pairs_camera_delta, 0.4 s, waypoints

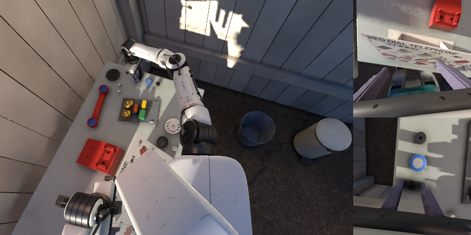R -215 -233 1211, 1 36 93, -34 88 -34, 45. L -192 287 685, 1 36 93, 3 -93 36, 128. Base. Camera 1058, -1 -36 -93

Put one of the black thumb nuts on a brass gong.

R: position x=+0 y=+0 z=+0 rotation rx=+0.4 ry=+0.2 rz=+0.5 grip=-45 | L: position x=+0 y=+1 z=+0 | base forward=+0 left=+0 turn_left=+0.0
